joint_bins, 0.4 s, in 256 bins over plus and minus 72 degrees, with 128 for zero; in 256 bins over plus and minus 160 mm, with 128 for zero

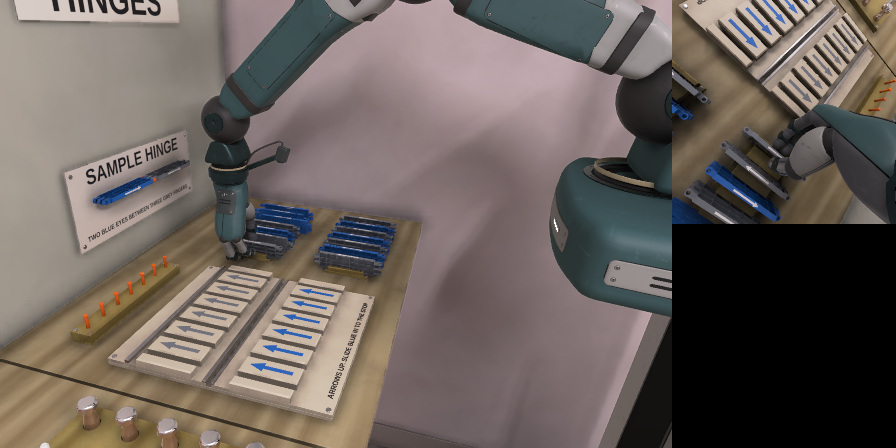R joints -5 61 74 45 -92, 639 18 33, 8 -60 -80, -10 79 -60, 13, tips 15 32 124, 23 60 126, 6 61 125. Torso joints 635. Base. Camera 215 647 414, 34 -85 -41, -92 -39 4

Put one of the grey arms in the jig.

128 128 128 128 128 31 128 130 128 128 126 128 128 127 128 128 128 128 128
